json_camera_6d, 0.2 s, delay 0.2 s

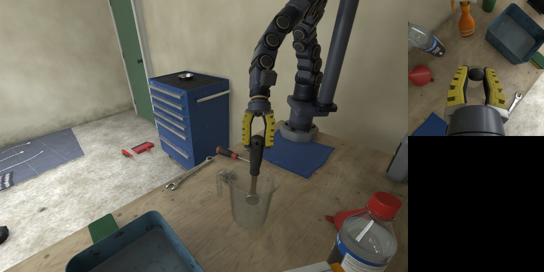R 116 10 431, -10 98 -18, -97 -6 22, 25. Camera 496, -6 -87 -49
{"arm": {"position": [0.116, 0.010, 0.431], "rotation": [-0.202, -0.194, -0.960, -0.974, -0.060, 0.217], "gripper": 0.025}}

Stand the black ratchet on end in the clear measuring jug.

{"arm": {"position": [0.121, 0.068, 0.463], "rotation": [-0.202, -0.194, -0.960, -0.974, -0.061, 0.218], "gripper": 0.018}}
